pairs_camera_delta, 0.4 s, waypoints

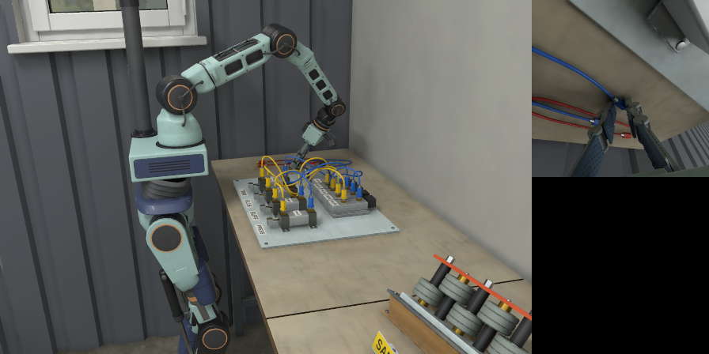R 117 -54 1892, -46 73 50, -43 31 -85, 20. Base. Camera 1454, -3 -94 -33

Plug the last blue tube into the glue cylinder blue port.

position x=+3 y=+3 z=+0 rotation rx=+5.7 ry=-4.0 rz=+10.6 | base forward=+0 left=+0 turn_left=+0.0
